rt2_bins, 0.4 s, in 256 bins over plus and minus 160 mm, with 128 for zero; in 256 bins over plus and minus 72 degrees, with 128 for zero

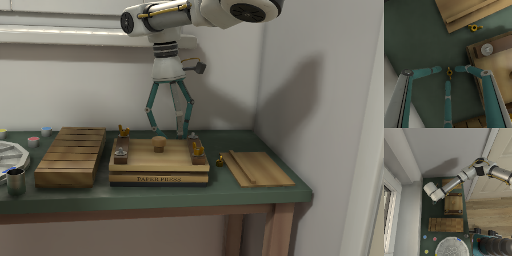R 571 -321 31, -3 -15 -99, -75 65 -8, 42, tips 0 -27 200, 24 14 200, -24 14 200. Base. Camera -451 -381 380, 95 2 -30, 4 -100 5

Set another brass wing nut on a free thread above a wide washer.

0 127 128 128 138 127 163 194 128 128 128 128 128 128 128 128 128 128 128 128
